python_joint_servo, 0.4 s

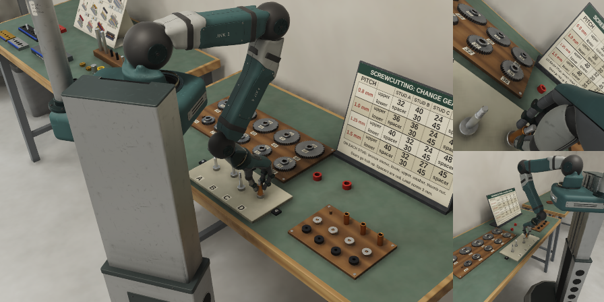R joints 39 90 126 -74 0, 286 -162 44, 1 -1 -100, 78 -63 2, 7, tips 14 34 124, 24 56 125, 5 56 125. Torso joints 980. Base. Camera -1077 -696 1173, 75 35 -56, 36 -93 -9
arm.servo_j([0.676, 1.567, 2.208, -1.297, 0.000])
arm.gripper.move(0.007)
arm.move_thumb(0.014, 0.034, 0.124)
arm.move_index(0.024, 0.056, 0.125)
arm.move_middle(0.005, 0.056, 0.125)
torso.move(0.980)
base.move(0.000, 0.000, 0.000)

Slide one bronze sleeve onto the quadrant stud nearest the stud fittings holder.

arm.servo_j([0.677, 1.567, 2.207, -1.296, 0.000])
arm.gripper.move(0.025)
arm.move_thumb(0.015, 0.026, 0.124)
arm.move_index(0.024, 0.066, 0.125)
arm.move_middle(0.006, 0.066, 0.125)
